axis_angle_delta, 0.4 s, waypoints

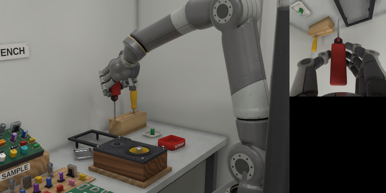R 726 -122 1045, 71 -27 -65, 38 93 3, 35, tips 0 -28 174, 30 29 178, 0 30 178, -30 29 178. Base. Camera -342 869 1341, 66 -72 -23, -74 -68 1

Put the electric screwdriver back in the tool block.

position: 6.8 -10.3 -0.4; rotation: 0.00 -0.01 1.00 25.6; gripper: 2.0; thumb: 0.0 3.6 -1.7; index: 0.0 -2.2 -0.7; middle: 0.0 -2.4 -0.7; ring: 0.0 -2.3 -0.7
base: 0.0 0.0 0.0
